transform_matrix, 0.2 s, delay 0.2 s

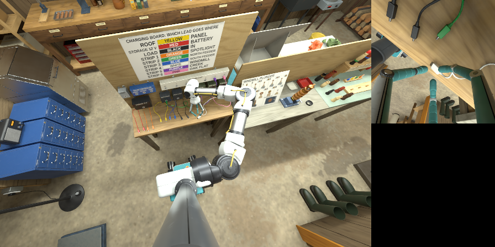R 490 -239 57, -37 -12 -92, 27 -96 2, 27, tips 0 -20 200, 17 10 199, -17 10 199. Base. Camera 42 -19 1047, 36 -9 -93, -24 -97 0
matrix: 0.891 0.269 -0.366 0.490 0.242 -0.963 -0.119 -0.239 -0.384 0.018 -0.923 0.057; gripper: 0.027; thumb: 0.000 -0.020 0.200; index: 0.017 0.010 0.199; middle: -0.017 0.010 0.199
base: 0.000 0.000 0.000

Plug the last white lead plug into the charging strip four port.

matrix: 0.934 0.309 -0.181 0.478 0.318 -0.948 0.022 -0.252 -0.164 -0.078 -0.983 0.057; index: 0.017 0.010 0.200; middle: -0.017 0.010 0.200
base: 0.000 0.000 0.001
